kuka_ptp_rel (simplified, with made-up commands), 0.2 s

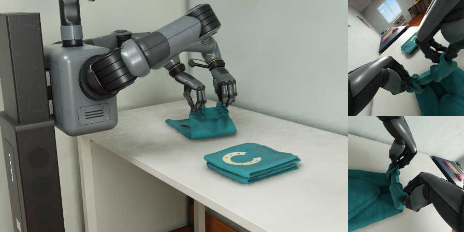R joints 111 35 -98 113 88 -94 149, 498 14 112, -3 3 -100, 61 -79 -4, 1, tips 19 43 121, 25 60 125, 6 60 125, -13 52 121. L joints 88 43 -77 74 131 -61 -57, 620 -4 114, -1 -9 -100, 10 99 -9, 0, tips 16 -44 121, 25 -61 126, 6 -57 125, -13 -50 121. Torso joints 532. Base. Camera -431 -1353 507, 51 82 -25, 85 -53 -3

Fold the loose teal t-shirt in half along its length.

R: PTP_REL {A1 -1.32, A2 -5.55, A3 0.36, A4 -5.72, A5 -0.11, A6 0.16, A7 -0.02}
R: GRIP(0.0)
L: PTP_REL {A1 -3.75, A2 1.94, A3 2.18, A4 -1.12, A5 1.05, A6 -1.46, A7 -4.80}
